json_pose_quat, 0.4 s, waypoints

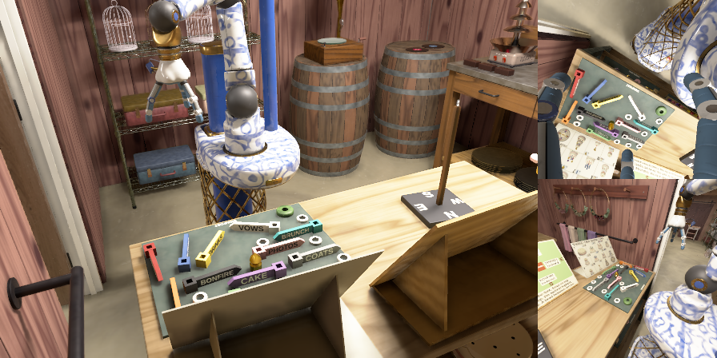R 226 -241 353, 1 0 -100, -2 100 0, 142, tips 0 -81 147, 70 41 147, -70 41 147. Base. Camera 1336 -412 731, -82 32 -48, 38 92 -4
{"arm": {"position": [0.226, -0.241, 0.353], "rotation": [0.003, -0.009, 1.000, 0.000], "gripper": 0.142, "thumb": [0.000, -0.081, 0.147], "index": [0.070, 0.041, 0.147], "middle": [-0.070, 0.041, 0.147]}, "base": [0.000, 0.000, 0.000]}

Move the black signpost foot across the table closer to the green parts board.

{"arm": {"position": [0.264, -0.149, 0.360], "rotation": [0.038, -0.097, 0.995, 0.006], "gripper": 0.115, "thumb": [0.000, -0.066, 0.147], "index": [0.055, 0.032, 0.147], "middle": [-0.055, 0.032, 0.147]}}
